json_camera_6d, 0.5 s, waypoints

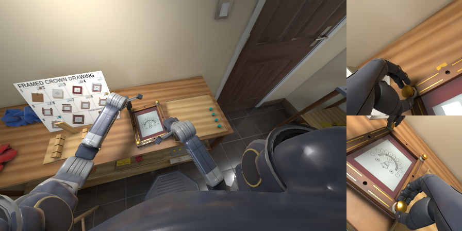R -23 93 665, 0 54 84, -46 -75 48, 17, tips 15 31 125, 24 63 126, 6 63 125, -10 40 58, -21 40 53. L -281 -43 752, 1 54 84, 39 78 -50, 25, tips 14 -27 124, 24 -67 126, 6 -67 125, -10 -41 61, -22 -40 56. Base. Head -13 57. Camera 1466, 0 -54 -84
{"right": {"position": [-0.023, 0.093, 0.665], "rotation": [-0.887, 0.387, -0.251, -0.461, -0.748, 0.478], "gripper": 0.017, "thumb": [0.015, 0.031, 0.125], "index": [0.024, 0.063, 0.126], "middle": [0.006, 0.063, 0.125], "ring": [-0.010, 0.040, 0.058], "little": [-0.021, 0.040, 0.053]}, "left": {"position": [-0.281, -0.043, 0.752], "rotation": [0.921, -0.333, 0.201, 0.389, 0.776, -0.497], "gripper": 0.025, "thumb": [0.014, -0.027, 0.124], "index": [0.024, -0.067, 0.126], "middle": [0.006, -0.067, 0.125], "ring": [-0.010, -0.041, 0.061], "little": [-0.022, -0.040, 0.056]}, "base": [0.000, 0.000, 0.000], "head": [-0.227, 1.000]}

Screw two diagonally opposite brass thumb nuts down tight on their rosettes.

{"right": {"position": [-0.024, 0.092, 0.665], "rotation": [-1.000, 0.010, -0.014, -0.016, -0.839, 0.543], "gripper": 0.003, "thumb": [0.015, 0.031, 0.125], "index": [0.024, 0.061, 0.126], "middle": [0.006, 0.062, 0.125], "ring": [-0.010, 0.040, 0.058], "little": [-0.021, 0.040, 0.052]}, "left": {"position": [-0.281, -0.042, 0.753], "rotation": [0.648, -0.640, 0.413, 0.762, 0.544, -0.352], "gripper": 0.005, "thumb": [0.015, -0.029, 0.125], "index": [0.024, -0.063, 0.126], "middle": [0.006, -0.058, 0.125], "ring": [-0.010, -0.040, 0.067], "little": [-0.021, -0.039, 0.060]}, "base": [0.000, 0.001, 0.001], "head": [-0.209, 0.989]}
